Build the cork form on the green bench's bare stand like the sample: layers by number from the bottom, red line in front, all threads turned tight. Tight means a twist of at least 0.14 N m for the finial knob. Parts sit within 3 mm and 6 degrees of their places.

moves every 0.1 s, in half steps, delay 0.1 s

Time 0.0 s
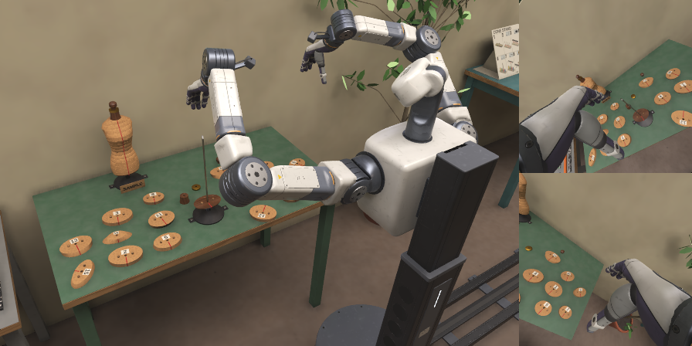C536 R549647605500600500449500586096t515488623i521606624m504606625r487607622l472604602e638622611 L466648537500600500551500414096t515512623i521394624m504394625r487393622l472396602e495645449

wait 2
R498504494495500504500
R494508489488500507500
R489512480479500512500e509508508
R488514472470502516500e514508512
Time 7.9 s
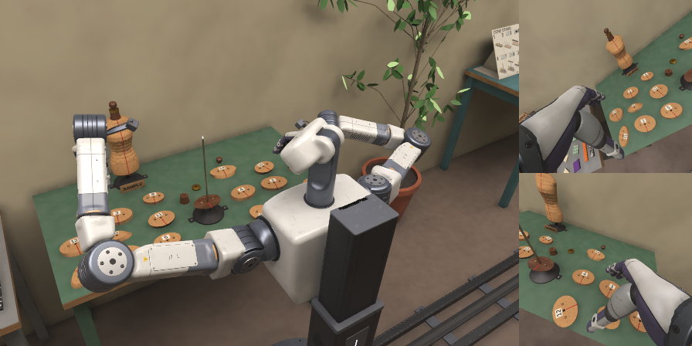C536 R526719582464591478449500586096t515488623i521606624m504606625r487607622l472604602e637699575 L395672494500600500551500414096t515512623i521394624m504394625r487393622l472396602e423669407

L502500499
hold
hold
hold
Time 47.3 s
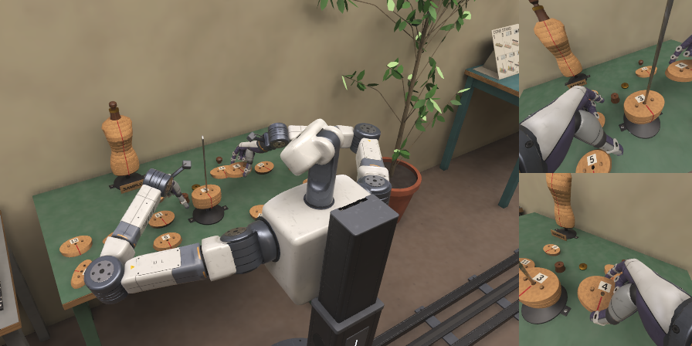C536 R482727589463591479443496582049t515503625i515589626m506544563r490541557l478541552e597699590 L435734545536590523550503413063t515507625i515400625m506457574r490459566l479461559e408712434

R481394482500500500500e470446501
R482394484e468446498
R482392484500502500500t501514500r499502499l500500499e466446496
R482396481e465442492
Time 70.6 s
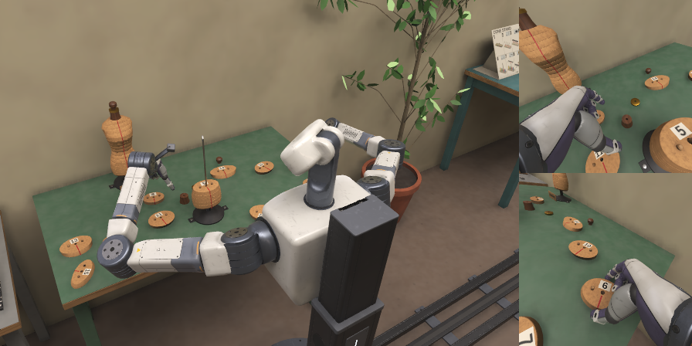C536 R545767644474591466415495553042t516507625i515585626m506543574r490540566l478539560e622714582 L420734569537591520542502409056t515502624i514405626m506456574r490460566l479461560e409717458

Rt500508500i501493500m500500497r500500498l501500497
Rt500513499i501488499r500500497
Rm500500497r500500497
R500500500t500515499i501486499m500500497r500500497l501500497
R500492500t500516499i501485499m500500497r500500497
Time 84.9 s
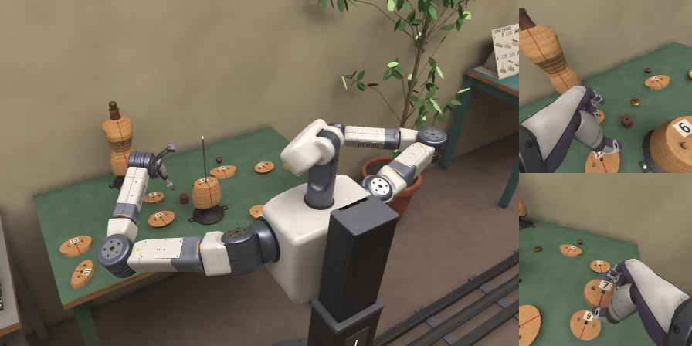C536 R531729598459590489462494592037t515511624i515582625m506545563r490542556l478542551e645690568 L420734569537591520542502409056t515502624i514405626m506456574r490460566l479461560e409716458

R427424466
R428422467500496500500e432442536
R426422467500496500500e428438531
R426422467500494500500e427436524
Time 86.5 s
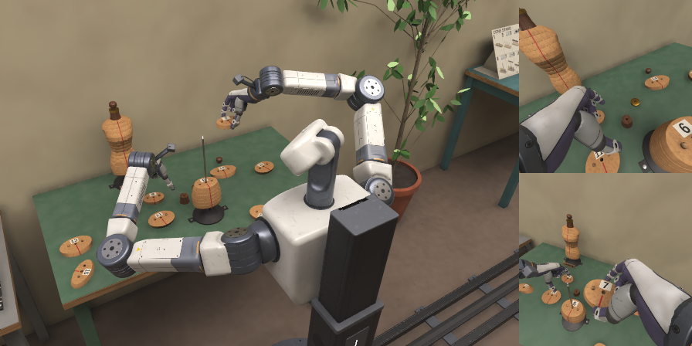C536 R472672571461591483451495587037t515511624i515582625m506545563r490542556l478542551e583649574 L420734569537591520542502409056t515502624i514405626m506456574r490460566l479461560e409716458

R415516463501496502500e420494482
R430530469501496502500e436502487
R450530478e454506493
R472518487498498501500e472504497
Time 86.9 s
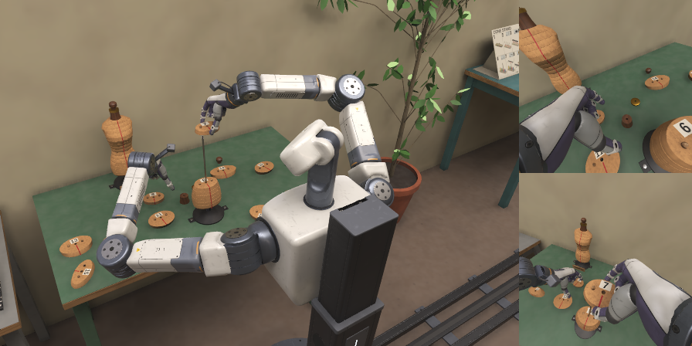C536 R458677564462591483449495586037t515511624i515582625m506545563r490542556l478542551e569648571 L420734569537591520542502409056t515502624i514405626m506456574r490460566l479461560e409716458

R488508494
R499502498
hold
hold
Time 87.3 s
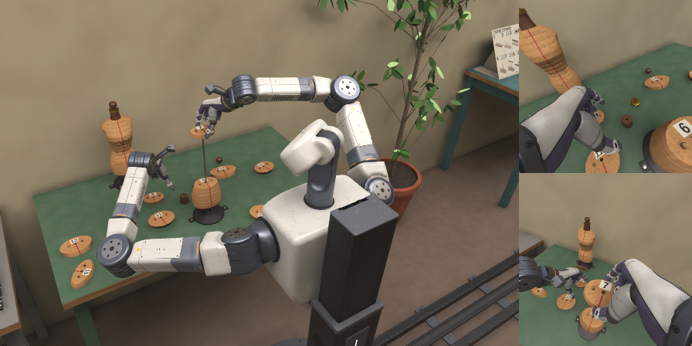C536 R456678563461590482449495586037t515511624i515582625m506545563r490542556l478542551e568649571 L420734569537591520542502409056t515502624i514405626m506456574r490460566l479461560e409716458

R500500500
R499504498500502500500
R498506497
R498508497500502500500
R499510498
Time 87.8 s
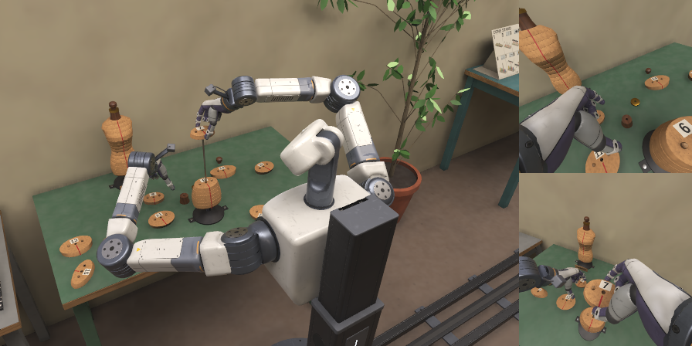C536 R456679563461590483450495586037t515511624i515582625m506545563r490542556l478542551e568649571 L420734569537591520542502409056t515502624i514405626m506456574r490460566l479461560e409716458

R500512500
R501510502
R500508503
R500508500
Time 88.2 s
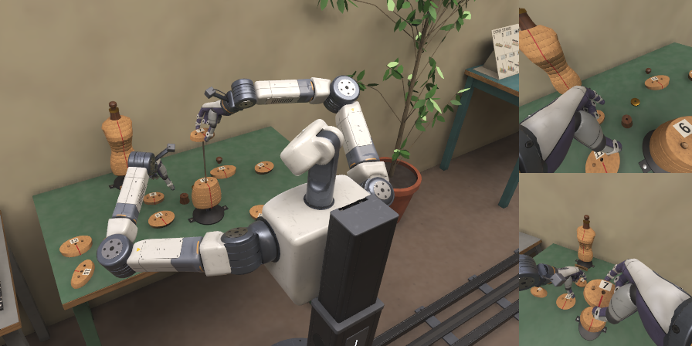C536 R456681563461590483450495586037t515511624i515582625m506545563r490542556l478542551e568649571 L420734569537591520542502409056t515502624i514405626m506456574r490460566l479461560e409716458

R500506500
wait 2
R500500500
hold
R500512500
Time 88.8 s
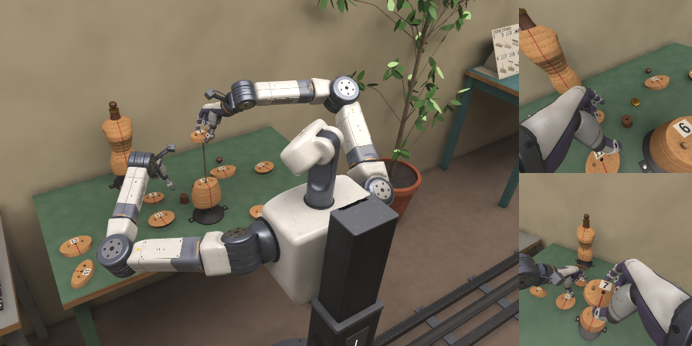C536 R456682563461590483450495586037t515511624i515582625m506545563r490542556l478542551e568650572 L420734569537591520542502409056t515502624i514405626m506456574r490460566l479461560e409716458

R500534500
R500564500t502515499r500501499
R498586501e497522515
R498600501
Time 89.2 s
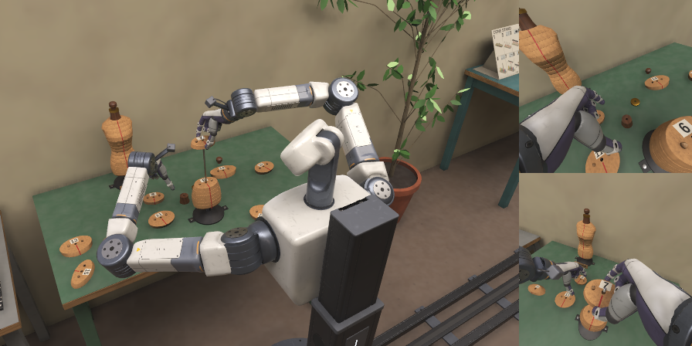C536 R456693563461590483450495586037t516511624i515581625m506545563r490543556l478542551e567653574 L420734569537591520542502409056t515502624i514405626m506456574r490460566l479461560e409716458

R500604500
R502606499
R500606500e484538515
R500596500
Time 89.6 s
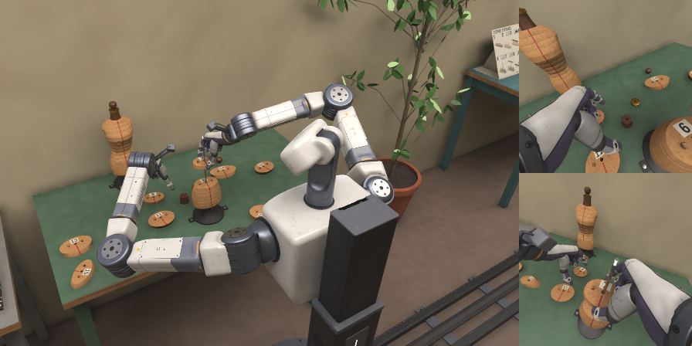C536 R456717563461590483450495586037t516511625i515581625m506545563r490543556l478542550e565661578 L420734569537591520542502409056t515502624i514405626m506456574r490460566l479461560e409716458

R499578498
R500556500
R500536500
R500522500
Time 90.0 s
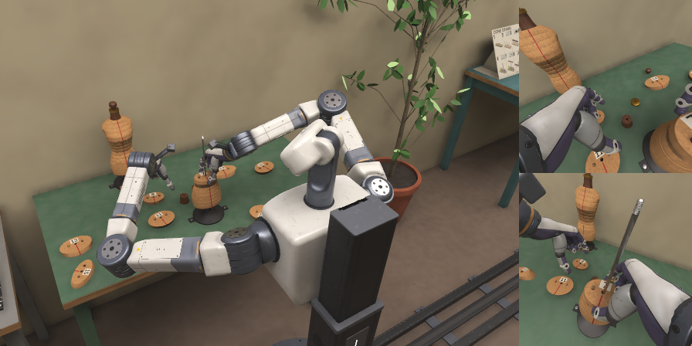C536 R456727563461590482450495586037t516511625i515581625m506545563r490543556l478542550e563667580 L420734569537591520542502410056t515502624i514405626m506456574r490460566l479461560e409716458

R500516500t500515498
R500512500
R500506500
hold
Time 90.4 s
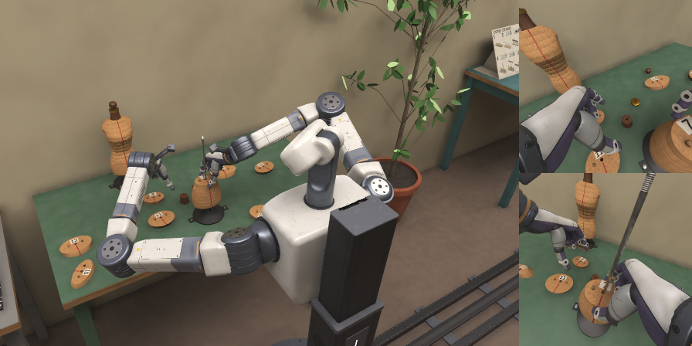C536 R456729563461590483450495586037t516511624i515581625m506545563r490543556l478542550e562668580 L420734569537591520542502409056t515502624i514405626m506456574r490460566l479461560e409716458

hold
Rt500508500i501492500 L488512507500502500500t500497500i500501500
Rt501500500i500499500 L475526517499504498500t500492501i500506501m500500499r500500499l500499499
Rt500498500i500502500 L460544527499506498500t500498500i500501500m500501500r500499500l500499500
R500498500t500496500i500504500 L452554533499506498500t500493501i501507501m500500499r500500499l500500499
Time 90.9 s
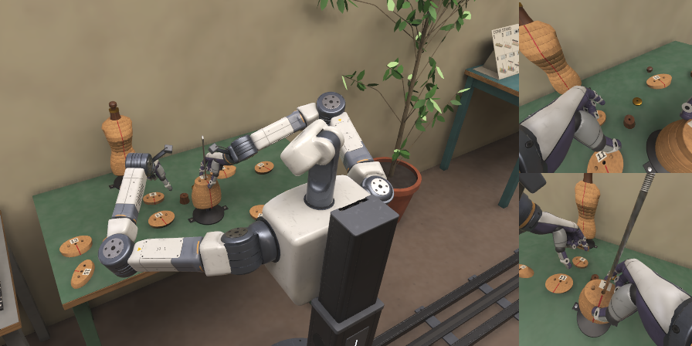C536 R456729563461590483450495586039t516509624i515583625m506545563r490543556l478542550e562668580 L416738572538591518540502408049t515497625i515408626m506456574r490460565l479461559e409718461

R504490502t500490500i500510500m500499503r500499502l500499501 L443562537500506500500t500500499i500499500m500500501r500500501l500501500
R509480505t500490500i500511500m500499507r500497503l500498505e512482496 L443562537500506500500t500494500i500505500m500500499r500500499l500500499
R521464514t500494500i500507500m500498507r500498506l500499504 L447558537500506500500t500503499i500498499m500500501r500500501l500500501
R537454521i500502500m500499507r500499504l501498504 L454550532498506501500t500497500i500502500m500500499r500500499l501500500
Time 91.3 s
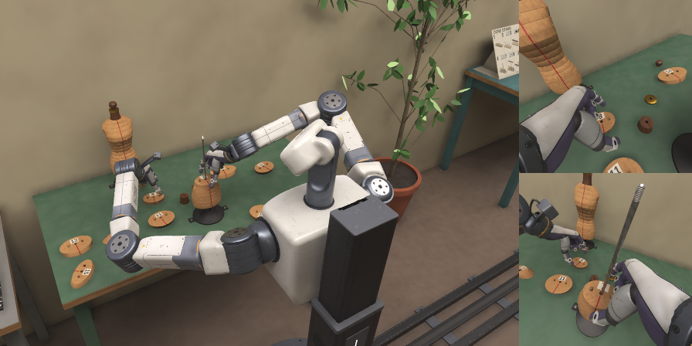C536 R458724565461590483450495586054t516500624i515594625m506543569r490540560l478540554e565665580 L404752580540590516535501406046t515495624i515410626m506457574r490460566l479461559e412722470

R559456533m500500505l501499504 L464538526498504501500t500504500i500497499m500500501r500500501l500500501
R578468540r500500502l501499504e588488512 L475526517
R588482540500502500500m500501502r500500502e596494511 L486514508500502500500
R589492532499504498500r500500502e592500506 Li500499500
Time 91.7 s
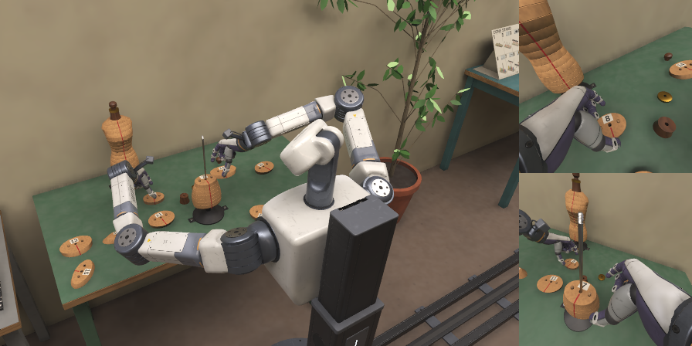C536 R472718572460590483451495587053t515500624i515594625m506543573r490541563l479539558e582663582 L399757583540591514533500406049t515497625i515409625m506457574r490460566l478461560e415723476

R572500520499504498500r500500502l500500501e572506504
R552502515499504498500r500500502e554504501
R526500507r500500502e526502500
hold
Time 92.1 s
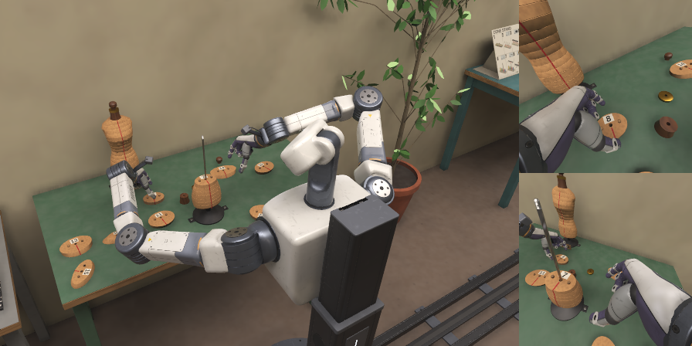C536 R483718575460590484453495588054t515500624i515594625m506544574r490540565l479539559e594664583 L399757583540591514533500406050t515498625i515408625m506457574r490460566l478461560e415723476

hold
hold
L501518502
L501536502
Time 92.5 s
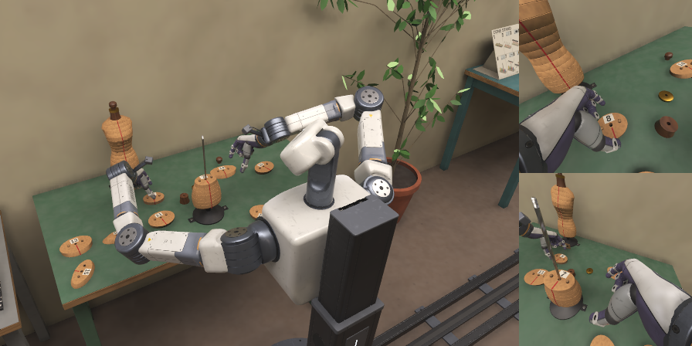C536 R483718575461590483453496588054t515500624i515594625m506544574r490540566l479539559e594664583 L399758583540591514533500406050t515498625i515408625m506457574r490460566l478461560e415724476

L501546502
L498538501
L500530500
L500520500
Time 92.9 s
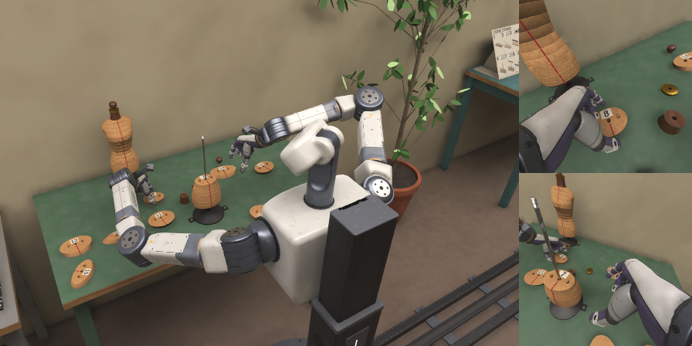C536 R483718575461591483453496588054t515500624i515594625m506544574r490540566l479539559e594664583 L399766583540591514533500406050t515498625i515408625m506457574r490460566l478461560e416727477

L500512500
hold
hold
hold
Lt500489500i500512500
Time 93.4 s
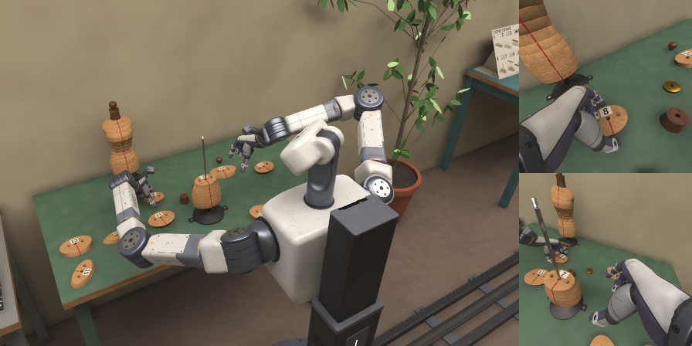C536 R483718575461590483453496588054t515500624i515594625m506544574r490540566l479539559e594664583 L399767583540591514533500406050t515498625i515408625m506457574r490460566l478461560e417728477

hold
Lt500490500i500511500
Lt500499500i500502500
Lt500494500i501507500m500500498r500500498l501500498
Lt501488499i502513499m500500497r500500497
L500494500t501487499m500500497l501500497
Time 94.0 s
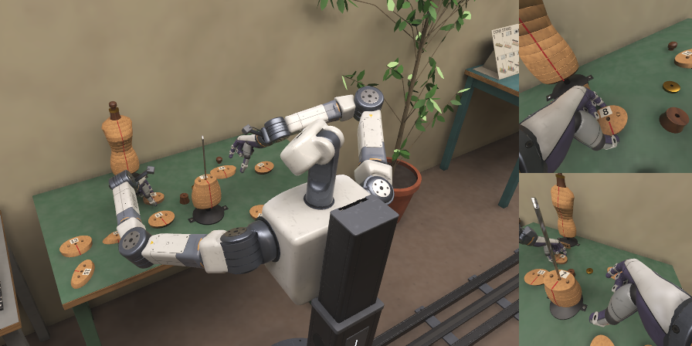C536 R483718575461590483453496588054t515500624i515594625m506544574r490540566l479539559e594664583 L399767583540591514533500406038t515490625i515418626m506457573r490460565l479461559e417728477

L500484500t501485498i501515498m500500497r500500497l501500497
L502468499t501485498m500500497r500500497
L503448498m500500497r500500497l500500498
L515428493500498500500m500500497r500500497l500500498e484470482
